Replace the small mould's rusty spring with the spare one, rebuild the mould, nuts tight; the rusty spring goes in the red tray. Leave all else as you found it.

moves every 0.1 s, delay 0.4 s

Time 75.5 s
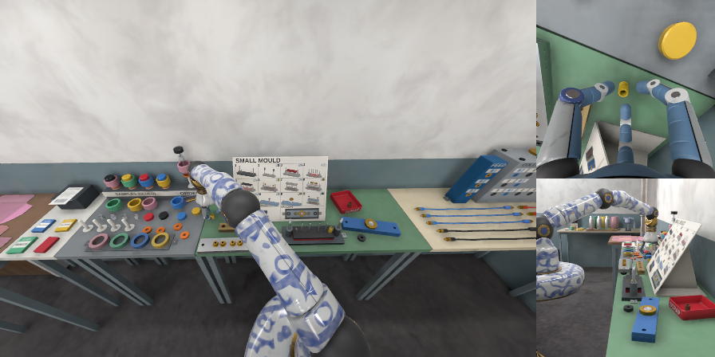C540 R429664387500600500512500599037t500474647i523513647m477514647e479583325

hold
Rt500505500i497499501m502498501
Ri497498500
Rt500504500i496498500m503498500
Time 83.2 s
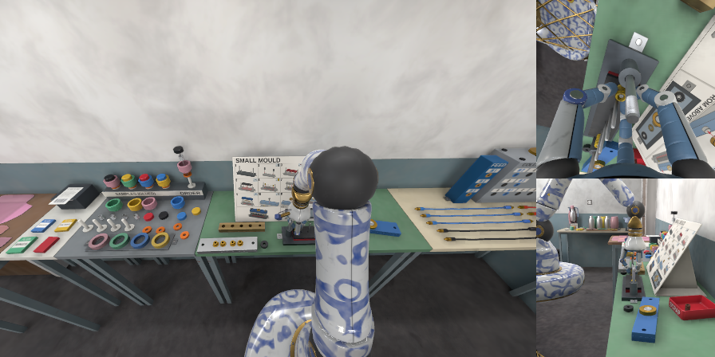C540 R526658364500600500512500599014t500478646i509505644m490506645e523540303

Rm495503501
R500499500
R500494500i502501501
R500487499
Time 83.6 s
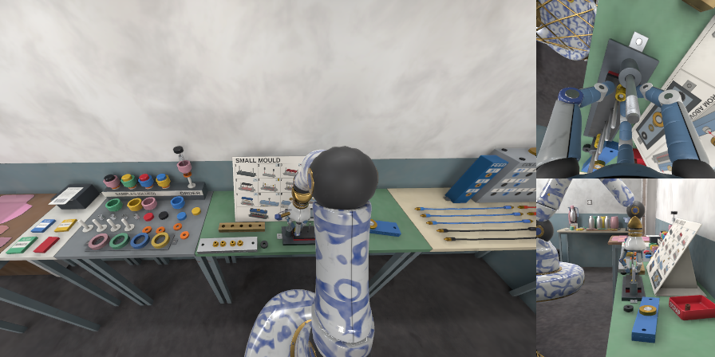C540 R526658364500600500512500599026t500473646i515508644m483510645e523540303

R500478499
R500471499
R500465499
R500463500
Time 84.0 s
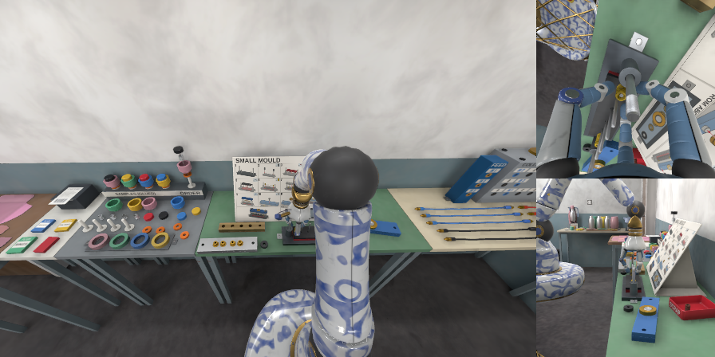C540 R526657364500600500512500599034t500474646i521512646m479513646e523540302

R501470501
R500481500
R500491500
R500497500
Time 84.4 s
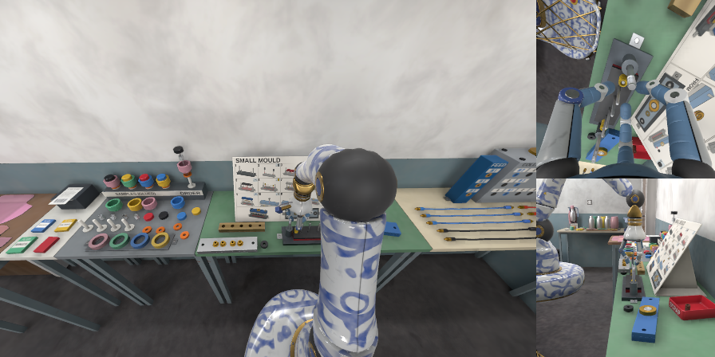C540 R526645363500600500512500599035t500474646i522512647m479513646e524536295

hold
hold
hold
hold
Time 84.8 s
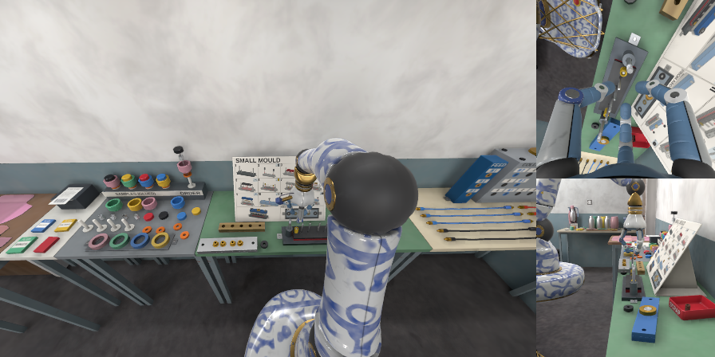C540 R526635363500600500512500599035t500474646i522512647m479513646e525535291

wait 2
R496496500t500494500i506504500m494503500
R490491499500499500500t500489500i511506500m489506500
R476492497500498500500t500484500i514508500m485508500
R461496495500497500500t500483500i516509500m484509500
R449502494500497500500t500483500i516509500m484509500
R442507493500497500500t500483500i516510500m484509500
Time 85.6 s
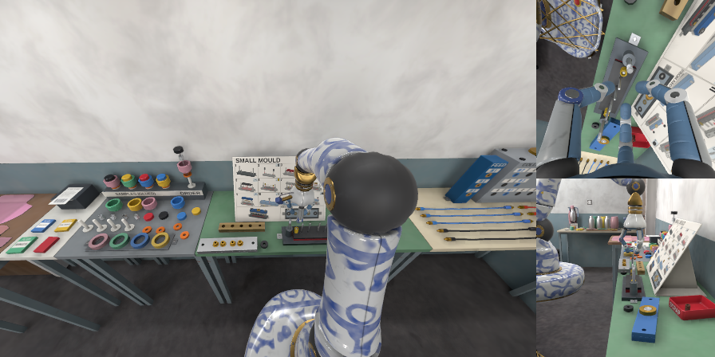C540 R525635363500600500512500599037t500473646i523513647m477513646e525535290

R439512492500497500500t500483500i516509500m484509500
R439516492500497501500t500487500i512507499m488507500
R440518493500497501500
R442520493500497501500
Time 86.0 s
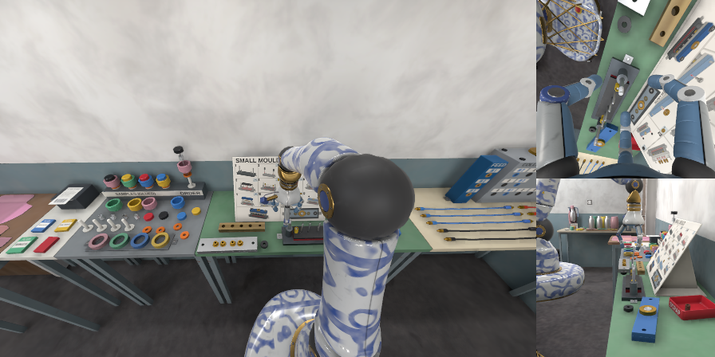C540 R510633362500600500509500600079t500452646i541523647m459523646e522535289

R443524493500497501500i501501500
R445527493500497501500
R453529495500497501500
R464529496501497501500
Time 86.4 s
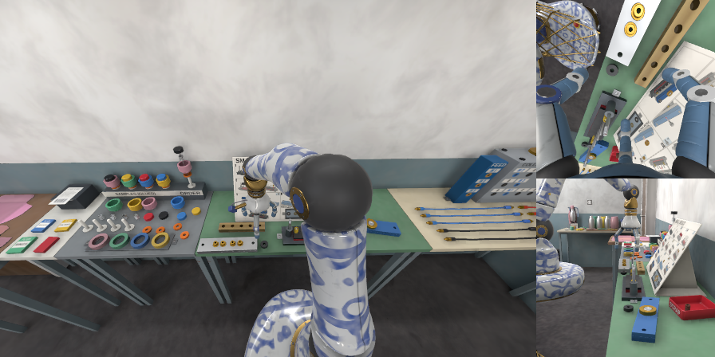C540 R483640358501600500504500600115t500434647i556532646m443532647e513537294

R479523497
R491515499500498501500
R498508500
R500504501
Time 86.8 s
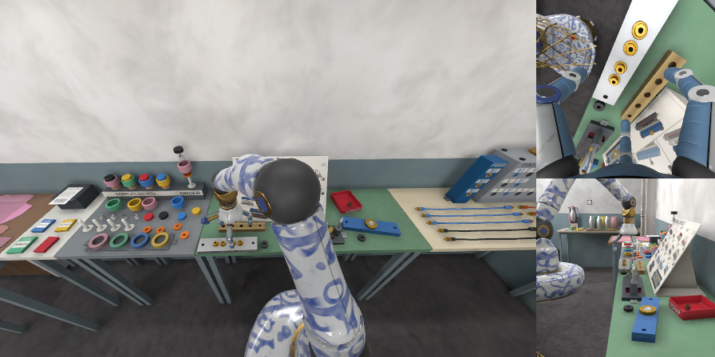C540 R460651355501600499500501600117t500434647i557533646m443533647e501544301

hold
hold
hold
hold
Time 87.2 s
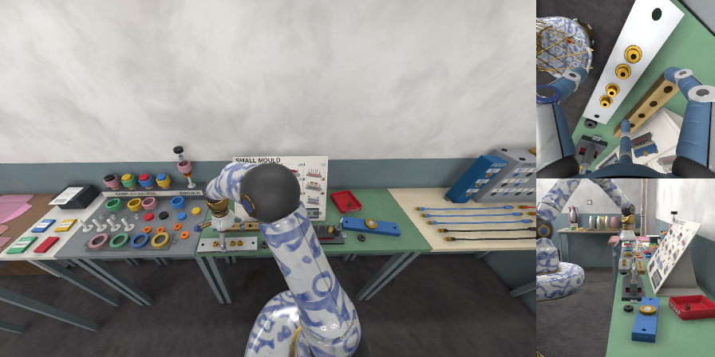C540 R454658355500600500497500600117t500434647i557533646m443533647e497548304

hold
R500507499t500507500i495497500m505497500
R500515499t500512500i490494500m510495500
R500519500t500511500i489494500m510494500
R500518500t500507500i489494500m510494500
R500514499t500504500i489494500m510494500
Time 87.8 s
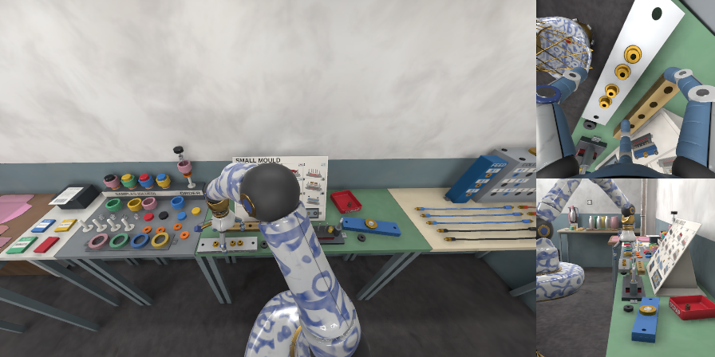C540 R454659355500600500497500600117t500434647i557533646m443533647e497548304

R500508499t500504500i490494500m510494500
R500504500t500506500i490494500m510494500
Rt500507500i490494500m510494500
Rt500503500i497498500m504498500
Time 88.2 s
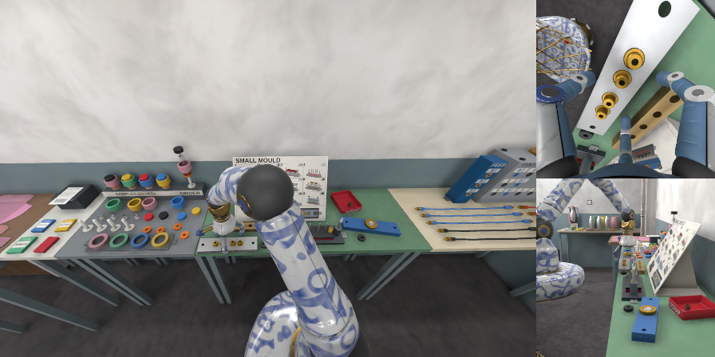C540 R454666355500600500497500600092t500446647i546527646m453527647e494551307

Rt500516498i484490495m517490495
Rt500530493i470482486m531482486
Rt500537489i465478480m535478480
Rt500537489i474479484m525479485
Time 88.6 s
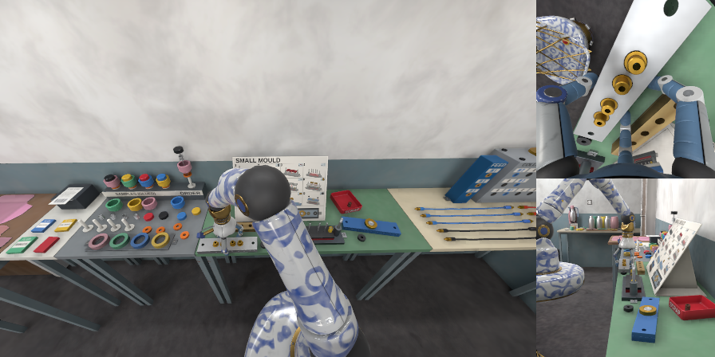C540 R454668355500600500497500600072t500449647i534520647m464520647e493552308

Rt500543485i479476485m520476486
Rt500541487i484475487m517475487
Ri484474487m516474487
hold
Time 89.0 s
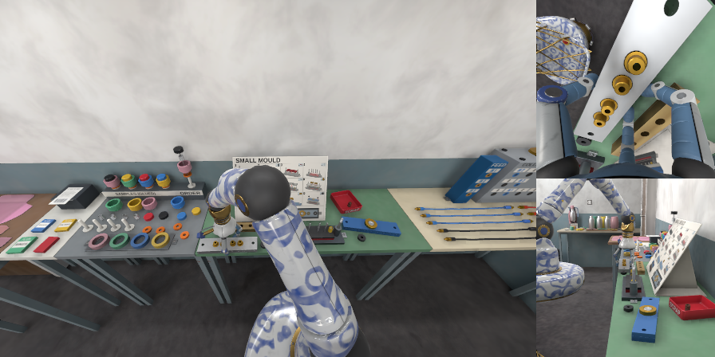C540 R454669354500600499497501600052t500451646i519518643m481518643e493552308

R500499501i486473487m514473487
R500499502
Ri487473487m513473487
Ri488472488m512472488
hold
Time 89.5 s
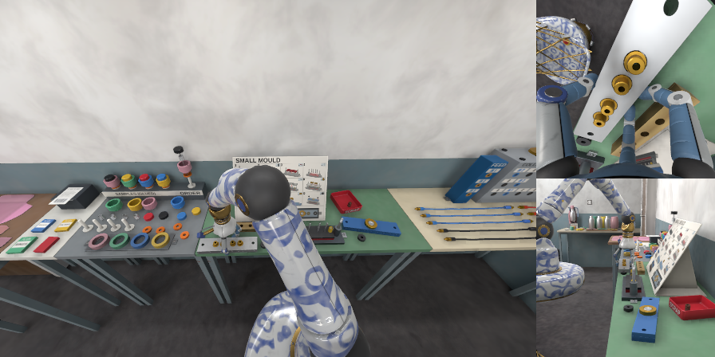C540 R454669355500600499497501600050t500451646i516518643m483518643e494552308

Ri490472488m511472488
hold
R501499500t500542486i491471488m509471488
R501495500
R501489500i493471489m508471489
R502479500
R505470501
R513458502
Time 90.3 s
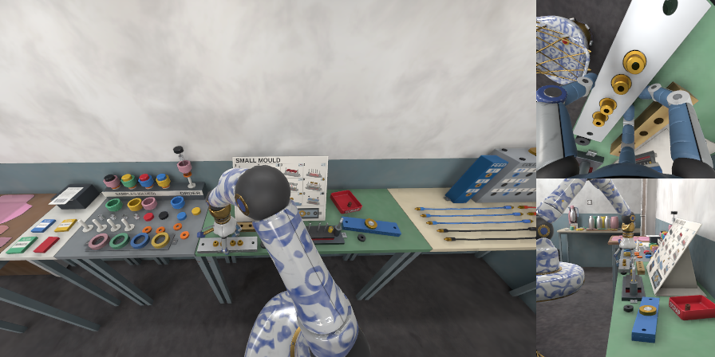C540 R454669355500600500497500600050t500450646i517517643m482517643e494552308

R522452503
R533453504t500543487i475480481m525480481
R540458505
R546462506
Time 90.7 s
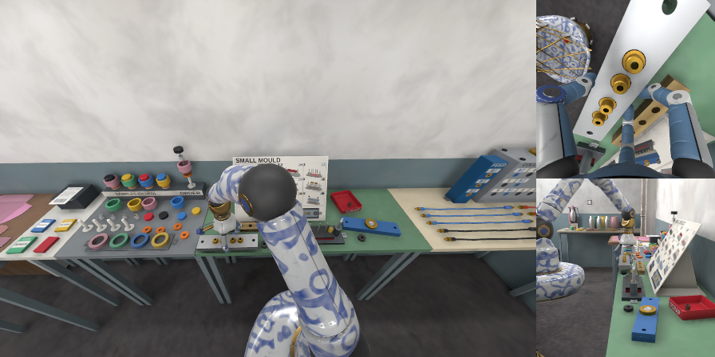C540 R455662355500600500497500600050t500449646i517516643m482516644e496549305

R551466506i479477483m520478484
R553471507i484476486m517478486
R555475507499501499500
R556479508
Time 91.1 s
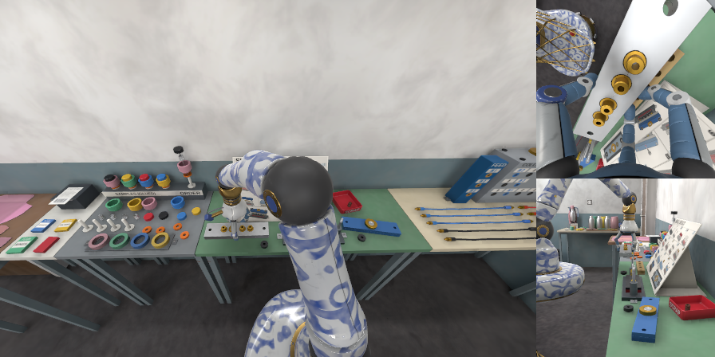C540 R468643357499600501497499600047t500451646i514518642m486518642e508540297

R557482508i486476486m515477486
R557486508
R558488507
R559492507i486475486m515476486
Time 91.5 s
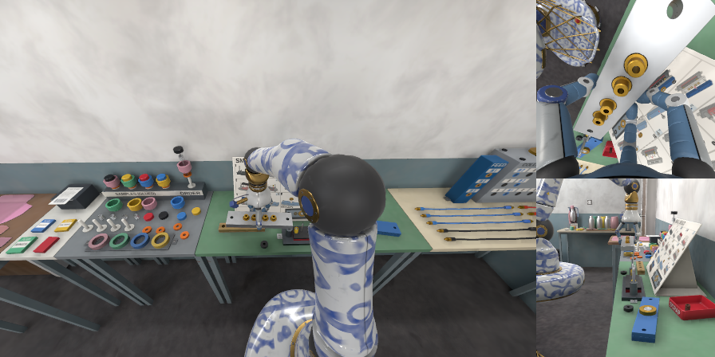C540 R490631360499600500497500600045t500451646i510518641m489518641e518535290

R557497508500501500500
R552503507i487474486m514476486
R546508506
R533514504
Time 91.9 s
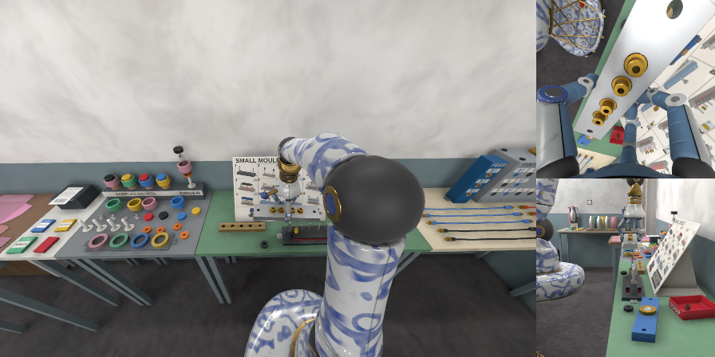C540 R515625363500600500498500600045t500451646i510518641m489518641e525534287

R521517503
R510513501i488474487m513476487
R503507500
R500503499
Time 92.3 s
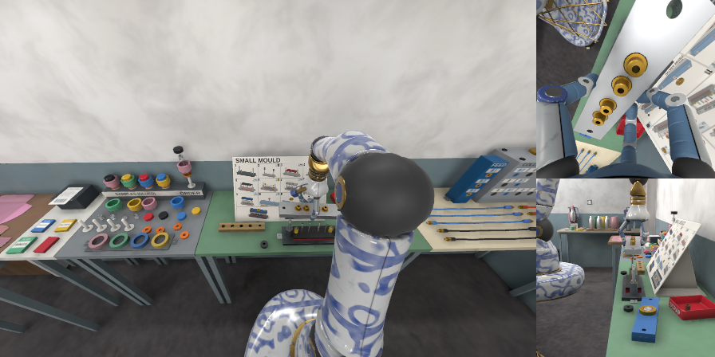C540 R538627366499600500499500600045t500451646i511518641m489518641e529535290

R499500500
R500498500i489473487m512475487
hold
hold
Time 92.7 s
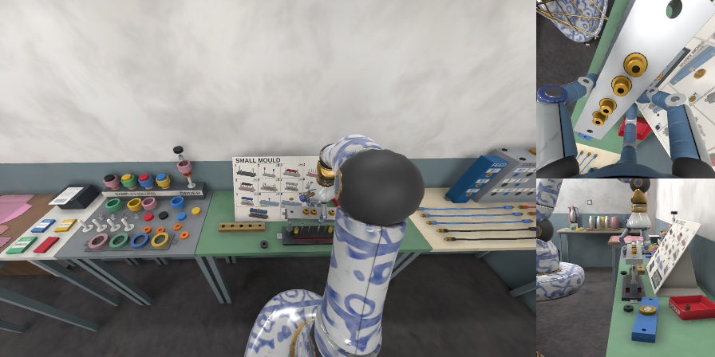C540 R544634367500600500499500600045t500451646i511518641m489518641e529536294

hold
R500497500499500500500i490473488m511475488
hold
hold
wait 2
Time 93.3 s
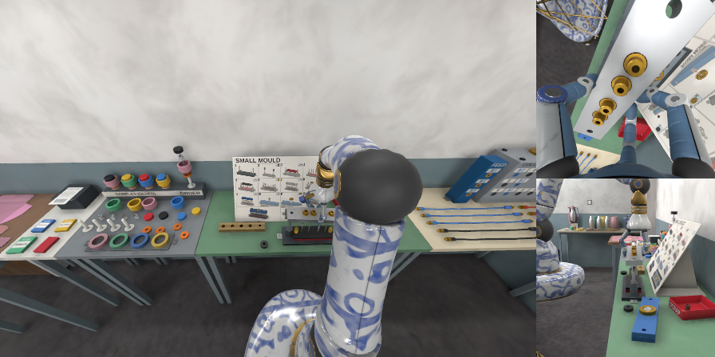C540 R544635367500600501499499600045t500451646i511518641m489517641e529536294

R500497499t500541486i490472487m510475488
hold
hold
Ri491472488m509475489
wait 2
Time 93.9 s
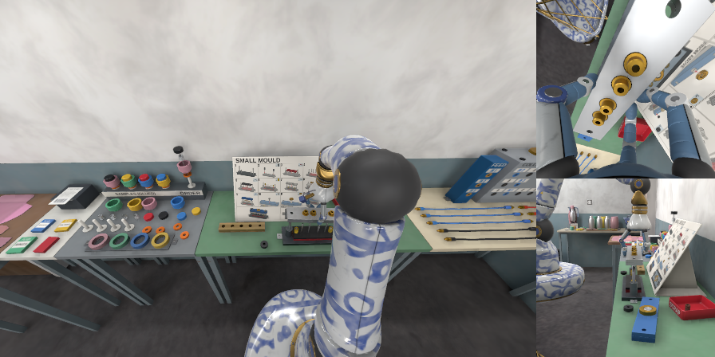C540 R544635367500600500499500600045t500450646i511518641m488517641e529536295

R499499498499499498500
R498502497499498496500
R498502498i492472488m508474489
R499502499
R500502500499500499500
R500502500
R500501499
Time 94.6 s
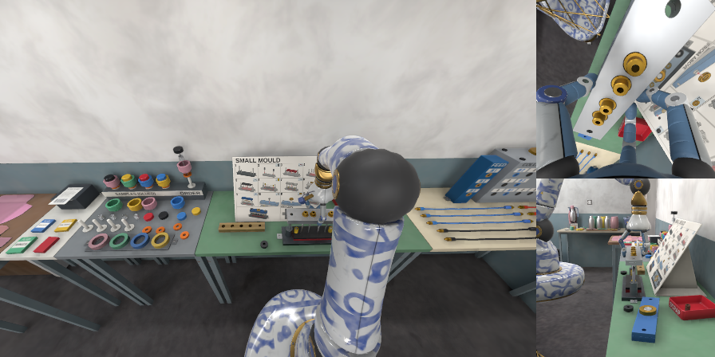C540 R544636366503600499497501600045t500450646i511517642m488517642e529536295

R500501499i493472488m507474490
hold
R500498500500500500500
hold
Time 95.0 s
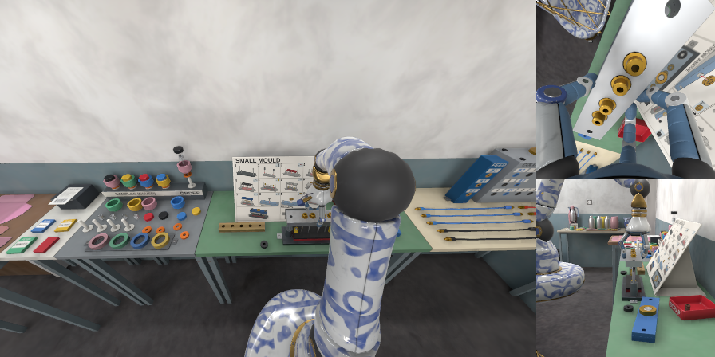C540 R544638366504600499497501600045t500450646i512517642m488517642e528537296

Ri494471489m506474490
R499498500
R499501500
R500504500
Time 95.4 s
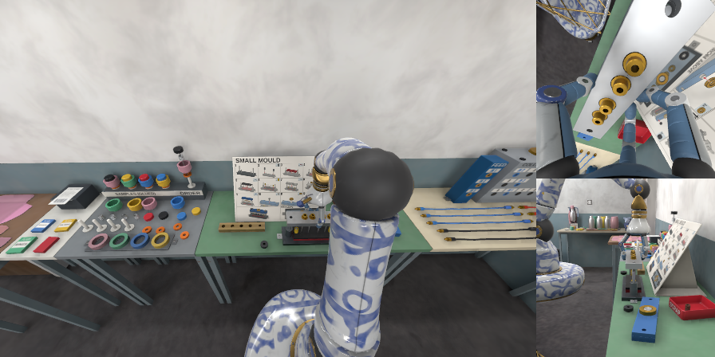C540 R544639366504600499497501600045t500450646i512517642m488516642e528537296

R500504500
R500502499
R500501499
R500502499
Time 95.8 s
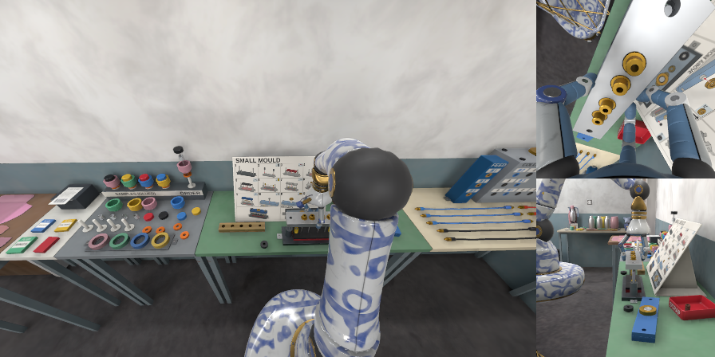C540 R543640366504600499497501600045t500449646i512516642m488516642e528537296

R500502500i495471489m505474490
R500501499
R500499499
hold
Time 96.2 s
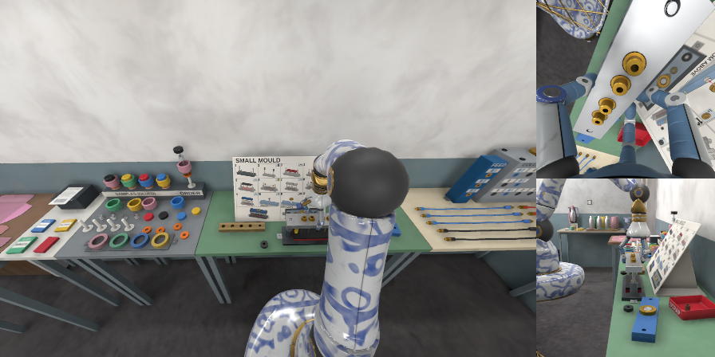C540 R543643366504600500497501600045t500449646i512516642m488516642e528537298

Ri495472489m504473490
hold
R500498499
R500501499
R500504499
R500506499
R500508499
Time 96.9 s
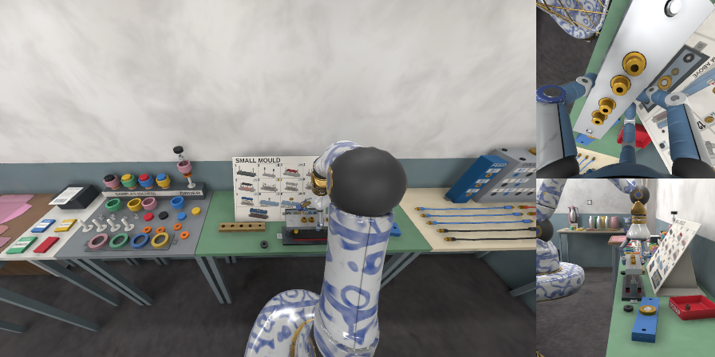C540 R543644366504600499497501600045t500449646i512516642m488516642e528538298

R500509499e496503507
R500508499
R499507499
R500506499
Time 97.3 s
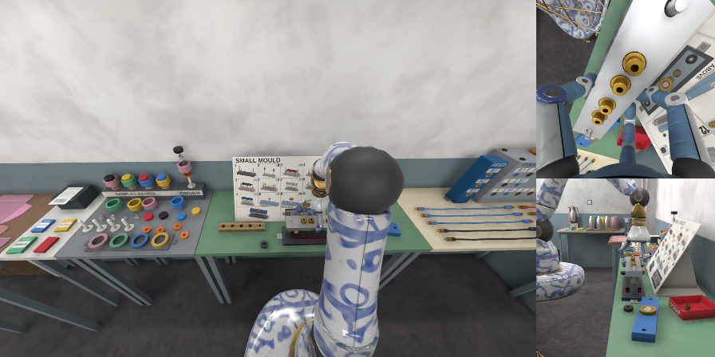C540 R543647366504600499497501600045t500449646i512516642m488516642e528538300

hold
hold
R500497499
hold
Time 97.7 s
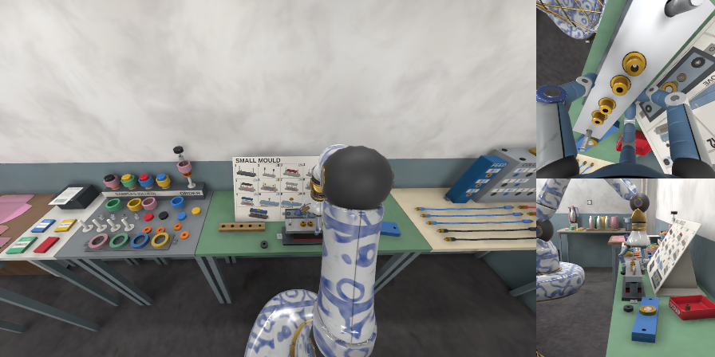C540 R543652366504600499497501600045t500449646i512516642m488516642e527540303

R500499499t500533492i495479493m505480493
Rt500512499i497495498m502495498
R500499498t500499500i501500500m499500500
Rt500499500i501500500m499500500
R500499498t500498500i502499500m498499500
Rt500498500i502499500m498499500
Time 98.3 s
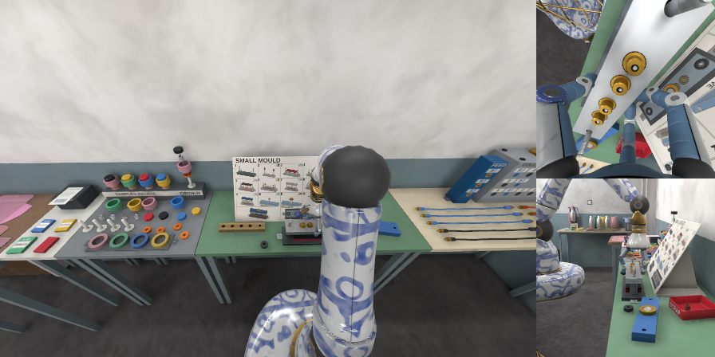C540 R543653366504600499497501600045t500449646i512517642m488516642e527540303

Rt500495500i509501501m491501501
Rt500490500i525507503m476509503
Rt500488500i538513502m463515502
Rt500493500i536512500m467510501
Rt500499500i516504500m485502500
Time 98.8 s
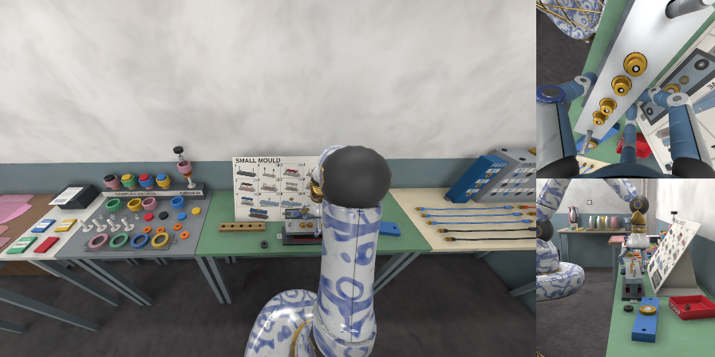C540 R543653366504600499497501600051t500447646i513520642m486519642e527540303

Rt500502500i501498501m498498501
R500497500t500496500i501500501m498501501
R500492500t500491500i506503501m493504501
R502484500t500494500
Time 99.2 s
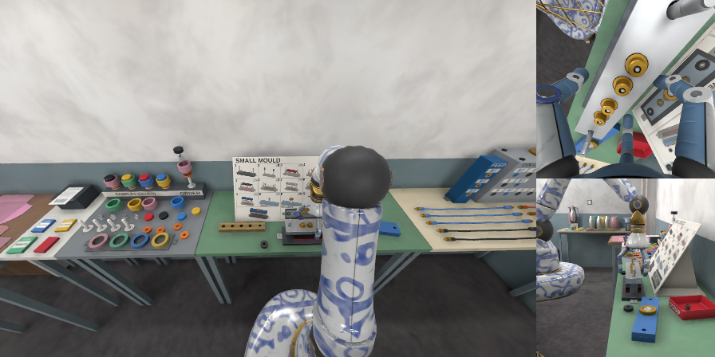C540 R543653366504600499497501600102t500435646i548530645m453531646e527540303

R505476501500501500500t500499500m496502500
R513474502t500503500
R526480504500502501500t500504500
R539488507500504501500t500503500
